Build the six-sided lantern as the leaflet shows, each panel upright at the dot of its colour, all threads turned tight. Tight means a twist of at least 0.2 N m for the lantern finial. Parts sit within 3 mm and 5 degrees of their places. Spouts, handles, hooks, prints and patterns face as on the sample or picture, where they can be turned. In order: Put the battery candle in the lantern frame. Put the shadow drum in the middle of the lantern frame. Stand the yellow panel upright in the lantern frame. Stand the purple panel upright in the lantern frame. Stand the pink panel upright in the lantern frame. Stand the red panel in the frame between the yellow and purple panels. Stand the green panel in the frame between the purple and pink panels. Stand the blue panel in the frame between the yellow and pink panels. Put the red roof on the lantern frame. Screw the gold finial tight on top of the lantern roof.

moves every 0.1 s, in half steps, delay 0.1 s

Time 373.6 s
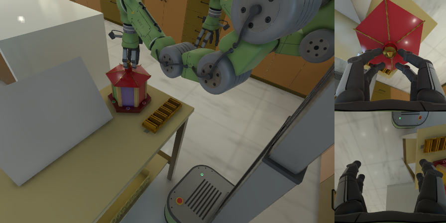C544 R562600487500600500432500426126t518426647i518574647m482574647r482426647e607563428 L471610443500600500508500600035t518525647i518474647m482479646r482521645e517569385

L497494512500410500500
L497496514500392500500
L495498513500388500500r500501500
L491498510500388500500
L488498507500388500500
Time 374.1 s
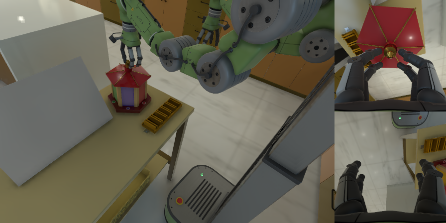C544 R562600487500600500432500426126t518426647i518574647m482574647r482426647e607563428 L470610447500600500435500576035t518525647i518474647m482475647r482525646e516564387

L485498504500388500500
L484498500500388500500
L484498496500386500500
L485498494500388502500e492488500
L488498491500390502500
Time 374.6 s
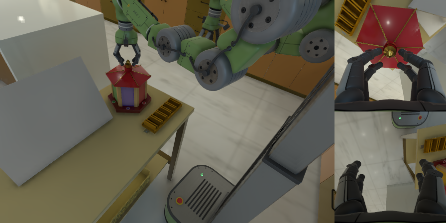C544 R562600487500600500432500426126t518426647i518574647m482574647r482426647e607563428 L465610448501600500402501479035t518525647i518474647m482475647r482525646e513556388

L489498487502388500500
L491498485502388500500
L492498482500388500500
L497498481500388500500
L500498482500388500500
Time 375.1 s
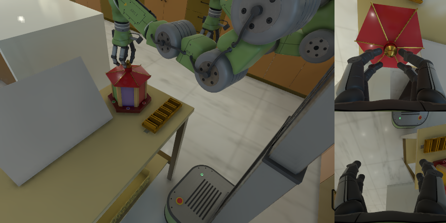C544 R562600487500600500432500426126t518426647i518574647m482574647r482426647e607563428 L462610445500600500471500404035t518525647i518474647m482475647r482525646e513553386

L505500481500388500500e505496489
L509498482500388500500e507506489
L512498484500388500500e509502490
L514498487500388500500e509506490
L517500490500388500500e510502492
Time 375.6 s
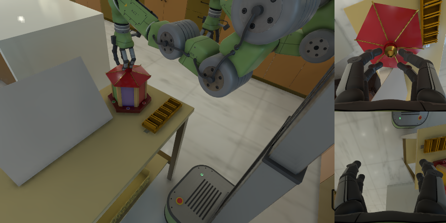C544 R562600486500600500432500426126t518426647i518574647m482574647r482426647e607562428 L463610441500600500570500429035t518525647i518474647m482475647r482525646e515552383

L518500492500388500500e510504494
L517500496500388500500
L518498500500388500500e508500500
L517498504500388500500e506500501
L515500506500388500500t500497500i500504500m500503500r500497500e505502503
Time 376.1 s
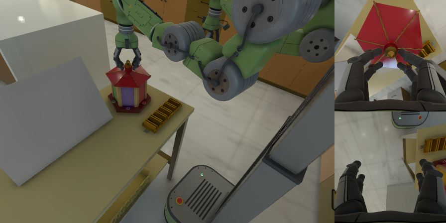C544 R562600486500600500432500426126t518426647i518574647m482574647r482426647e607563428 L468610439500600500596500528035t518525647i518474647m482475647r482525646e518552381

L512498509500388500500t500495500i500506500m500505500r500495500e502492507
L512498511500396500500t500495500m500505500e500492508
L506498508502436500500t500496500i500504500m500505500r500495500
L502502499500484500500t500496499i500506498m500505499r500495499
L498500491500544500500t500496498i500508497m500506498r500494498
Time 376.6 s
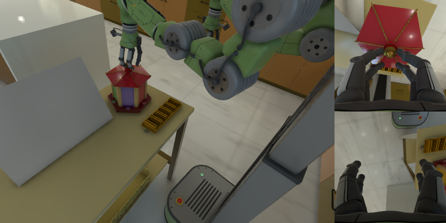C544 R562600487500600500432500426126t518426647i518574647m482574647r482426647e607562428 L470610442500600500537500593026t518520647i518479647m482480647r482521646e519551382

L493500486500590500500t500494498i500509497m500506498r500494498
L491500485500608500500i500508498
L488500489500612500500
L486500490500614500500e489522503
L483500494500614500500
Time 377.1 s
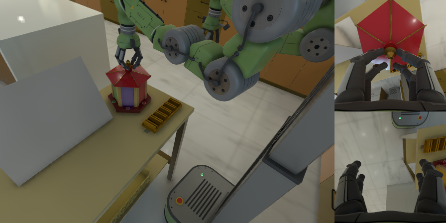C544 R562600486500600500432500426126t518426647i518574647m482574647r482426647e607562428 L468610440500600500591500542023t518519646i518480647m482486645r482514645e518555381

L482498498500612500500
L483500502500612500500
L485500504500612500500
L486500507500612500500
L489500510500612500500
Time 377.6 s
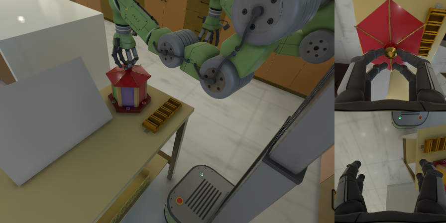C544 R563600487500600500432500426126t518426647i518574647m482574647r482426647e607563429 L464610440500600500580500440023t518520647i518481647m482487645r482513644e515559383

L493500513500612500500i500505498r500501500
L495500513500612500500m500499500
L499498514502612500500
L503498515502614500500i500507498m500500501
L507498514501612502500m500501500r500499500
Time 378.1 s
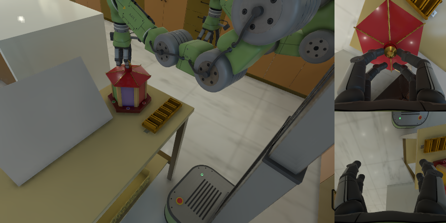C544 R562600487500600500432500426126t518426647i518574647m482574647r482426647e607563429 L462610444501600500486500401024t519520647i518480646m482486645r482514644e512560387

L511498513500612502500
L514498512500612500500
L515500508500614500500
L517500504500614500500m500499500r500501500
L518498500500612500500t500496499i500507499r500502501
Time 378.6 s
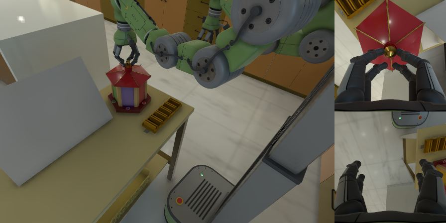C544 R562600487500600500432500426126t518426647i518574647m482574647r482426647e607563429 L465610448500600500406500465024t519519646i518480646m482487645r482513644e512563389

L517498498500612500500i500506499
L518500494500612500500m500499501
L517500490500612500500t500497499m500498500r500501500
L514500487500614500500t500498499i501505498r500502500
L510500484500612500500i500504499m500498500
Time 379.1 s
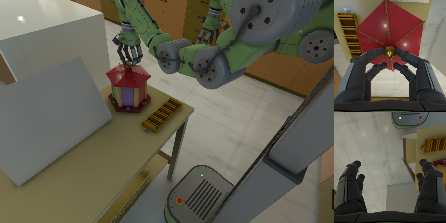C544 R562600486500600500432500426126t518426647i518574647m482574647r482426647e607563429 L469610447500600500424500565024t519519647i518479647m482485645r482515645e515568388

L507500481500612500500t500499500i500501500m500500501r500500501
L504498483500606500500t500501500i500500501m500501500r500499500
L503498488500564498500t500501500i500499500m500499500r500500499
L501500494500522498500t500502500i500498500r500502500
L501498496500504500500t500502500i500497499m500497500r500503500
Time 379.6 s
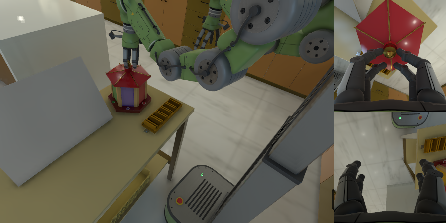C544 R562600487500600500432500426126t518426647i518574647m482574647r482426647e607563429 L471610443500600500506500600027t519520647i518478648m482485645r482516645e516572386

Lt500505500i500495500m500493501r500507501
Li500497500m500493501r500507501
L502498499500498500500i500499500m500494501r500506501
L501498504500466500500
L500494510500420500500m500497500
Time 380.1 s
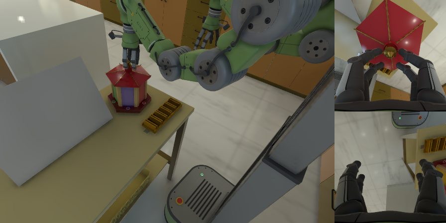C544 R562600487500600500432500426126t518426647i518574647m482574647r482426647e607563429 L471610443500600500508500600036t519526647i518474647m482477646r482523646e516572386

L497494512500394500500r500501500
L493496513500388500500m500499500r500501500
L491498512500388500500
L487498509500388500500
L487498503500388500500
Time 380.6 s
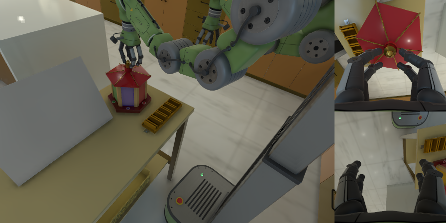C544 R562600487500600500432500426126t518426647i518574647m482574647r482426647e607563429 L469610447501600500425501566036t519526647i518474647m482475646r482525646e515566388

L485498501500388502500
L484500498500388502500
L485498494502388500500
L486498490502388500500
L488498489500388500500
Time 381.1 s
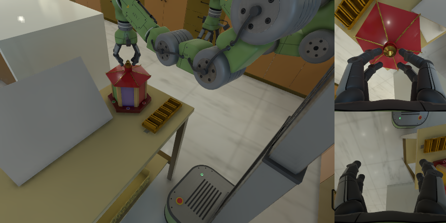C544 R562600487500600500432500426126t518426647i518574647m482574647r482426647e607563428 L465610448500600500406500465036t519526647i518474647m482475646r482525646e513560389

L491498485500388500500
L492498482500388500500
L496498483500388500500
L500498482500388500500
L505498481500388500500
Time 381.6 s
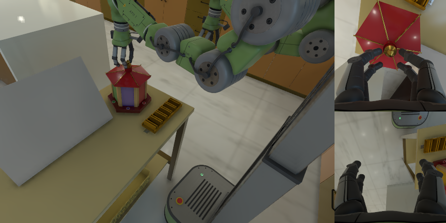C544 R562600487500600500432500426126t518426647i518574647m482574647r482426647e607563428 L462610444500600500486500401036t519526647i518474647m482475646r482525646e512555386

L507500481500388500500
L510498484500388500500
L512498486500388500500
L515500489500388500500
L518500492500388500500
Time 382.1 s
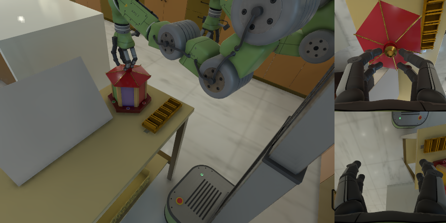C544 R562600486500600500432500426126t518426647i518574647m482574647r482426647e607563429 L464610440500600500580500440036t519526647i518474647m482475646r482525646e515551382

L518498494500388500500
L519498498500388500500
L518498502500388500500
L517498506500388500500t500498500i500502500r500499500
L514498510500388500500t500494500i500506500m500504500r500495500
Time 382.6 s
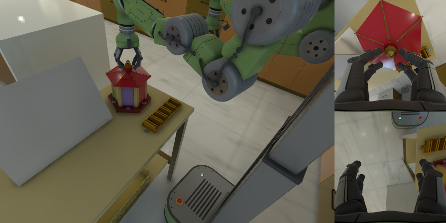C544 R562600486500600500432500426126t518426647i518574647m482574647r482426647e607563429 L468610439500600500591500542036t519526647i518474647m482475646r482525646e518546380

L512500511500390500500
L508500508500422500500t500495500i500505500m500504500r500495500
Lt500499499i500502499m500501500r500499500
L498500493500528500500t500496499i500507498m500504499r500496499
L493500486500580500500t500495498i500508497m500505498r500495498
